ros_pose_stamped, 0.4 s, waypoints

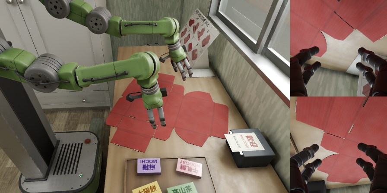R 581 -210 97, 21 11 -97, -2 99 11, 80, tips 18 -48 146, 18 47 147, -18 47 147, -18 -47 147. L 746 85 98, 37 -2 -93, -22 97 -10, 80, tips 18 48 146, 18 -48 146, -18 -48 146, -18 48 146. Base. Camera 500 -739 646, 5 76 -65, 100 -6 0
right_pose: {position: {x: 0.5805, y: -0.2098, z: 0.0974}, orientation: {x: -0.005, y: 0.993, z: 0.056, w: 0.105}}
right_gripper: {position: 0.0798}
right_thumb: {thumb_x: 0.0184, thumb_y: -0.0483, thumb_z: 0.1464}
right_index: {index_x: 0.0184, index_y: 0.0474, index_z: 0.1466}
right_middle: {middle_x: -0.0184, middle_y: 0.0474, middle_z: 0.1466}
right_ring: {ring_x: -0.0184, ring_y: -0.0474, ring_z: 0.1466}
left_pose: {position: {x: 0.7460, y: 0.0850, z: 0.0979}, orientation: {x: -0.119, y: 0.975, z: -0.031, w: 0.186}}
left_gripper: {position: 0.0797}
left_thumb: {thumb_x: 0.0184, thumb_y: 0.0476, thumb_z: 0.1464}
left_index: {index_x: 0.0184, index_y: -0.0481, index_z: 0.1463}
left_middle: {middle_x: -0.0184, middle_y: -0.0478, middle_z: 0.1464}
left_ring: {ring_x: -0.0184, ring_y: 0.0480, ring_z: 0.1463}
base: {forward: 0.0000, left: 0.0000, turn_left: 0.000}

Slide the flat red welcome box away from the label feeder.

right_pose: {position: {x: 0.5805, y: -0.2098, z: 0.0574}, orientation: {x: -0.005, y: 0.993, z: 0.056, w: 0.105}}
right_gripper: {position: 0.0799}
right_thumb: {thumb_x: 0.0184, thumb_y: -0.0484, thumb_z: 0.1463}
right_index: {index_x: 0.0184, index_y: 0.0478, index_z: 0.1466}
right_middle: {middle_x: -0.0184, middle_y: 0.0478, middle_z: 0.1466}
right_ring: {ring_x: -0.0184, ring_y: -0.0478, ring_z: 0.1466}
left_pose: {position: {x: 0.7460, y: 0.0850, z: 0.0559}, orientation: {x: -0.119, y: 0.975, z: -0.031, w: 0.186}}
left_thumb: {thumb_x: 0.0184, thumb_y: 0.0477, thumb_z: 0.1463}
left_index: {index_x: 0.0184, index_y: -0.0481, index_z: 0.1460}
left_middle: {middle_x: -0.0184, middle_y: -0.0481, middle_z: 0.1460}
left_ring: {ring_x: -0.0184, ring_y: 0.0481, ring_z: 0.1461}
